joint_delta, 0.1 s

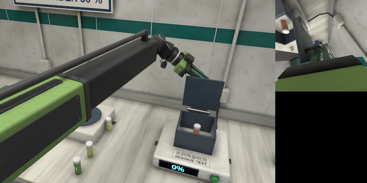R joints 53 374 -55 -76 97, 460 -888 285, -49 -67 -55, 68 -69 24, 12. Torso joints 726. Camera -127 -260 651, 78 -41 -47, -45 -89 3

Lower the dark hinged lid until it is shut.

R502489500506496498
